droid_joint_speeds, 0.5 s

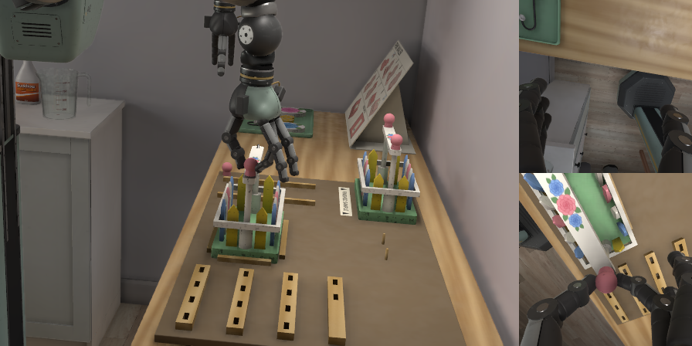R joints 115 59 -120 109 -78 9 166, 484 -350 202, -1 0 -100, 88 -47 -1, 18, tips 0 -18 144, 23 77 145, 0 18 146, -23 79 145. L joints 144 74 -145 120 -81 10 -140, 407 425 228, 0 0 -100, 0 -100 0, 126, tips 0 76 145, 23 -74 147, 0 -74 147, -23 -74 147. Torso joints 803. Base. Camera 452 -1675 631, 4 95 -32, 100 -2 7

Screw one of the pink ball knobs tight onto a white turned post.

[0.00, 0.00, 0.00, 0.00, -0.01, 0.01, 0.01, 0.98, 0.000, 0.000, 0.000, 0.000, 0.000, 0.000, 0.000, 0.000, 0.000, 0.000, 0.000, 0.000, 0.00, 0.00, 0.00, 0.00, 0.00, 0.00, 0.00, 0.00, 0.000, 0.000, 0.000, 0.000, 0.000, 0.000, 0.000, 0.000, 0.000, 0.000, 0.000, 0.000, 0.000, 0.000, 0.000, 0.000]
